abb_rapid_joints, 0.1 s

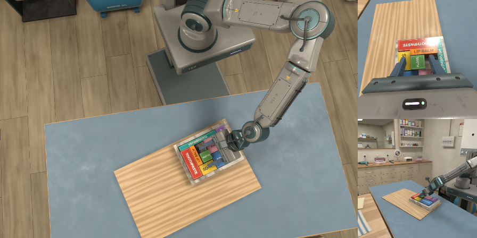R joints -46 57 -62 114 5 28 -97, 535 -154 82, 5 -71 -70, -100 -8 1, 59. Torso joints 490. Base. Camera 564 -270 1105, -19 7 -98, 36 93 -1
MoveAbsJ [-45.7,57.4,-61.6,113.6,5.2,27.5,-97.4], vmax, fine, tool0;
g_MoveTo 58.8;
Set_torso [489.9];
Set_base [0.0,0.0,0.0];

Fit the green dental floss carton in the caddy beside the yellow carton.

MoveAbsJ [-49.4,54.1,-65.3,113.6,4.1,31.7,-98.4], vmax, fine, tool0;
Set_base [-0.1,0.0,0.0];
